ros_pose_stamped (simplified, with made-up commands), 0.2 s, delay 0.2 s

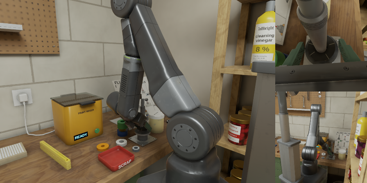R 434 -26 71, 31 -64 -70, -90 -44 0, 73. Base. Camera -262 316 417, 89 -40 -21, -41 -91 0
pose: {position: {x: 0.4339, y: -0.0259, z: 0.0715}, orientation: {x: 0.783, y: -0.489, z: 0.326, w: 0.206}}
gripper: {position: 0.0733}
base: {forward: 0.0000, left: 0.0000, turn_left: 0.000}

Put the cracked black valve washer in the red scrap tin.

pose: {position: {x: 0.4345, y: -0.0255, z: 0.0720}, orientation: {x: 0.782, y: -0.489, z: 0.326, w: 0.205}}
gripper: {position: 0.0473}
base: {forward: -0.0001, left: 0.0000, turn_left: 0.000}
